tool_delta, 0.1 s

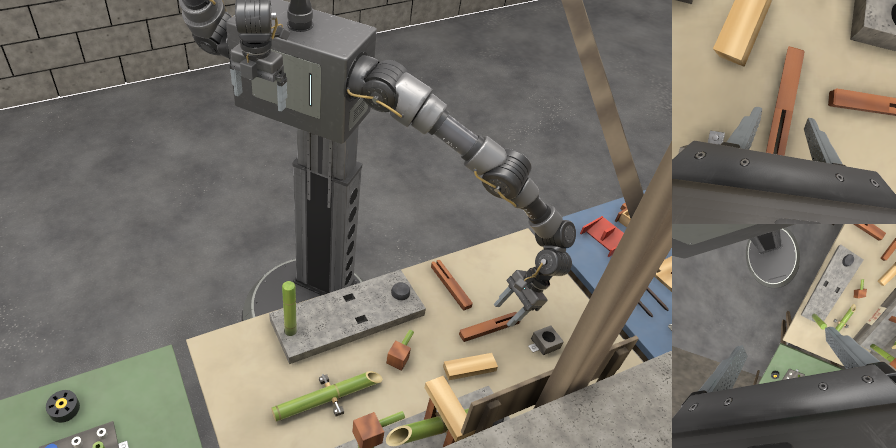R -156 897 1258, 0 100 0, 88 0 -47, 110. L 520 1488 1077, -46 87 -17, -36 -1 93, 60. Base. Camera 1551, 2 72 69, 100 -3 0

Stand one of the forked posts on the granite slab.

R500500500 L494501508500501501500 B500500500
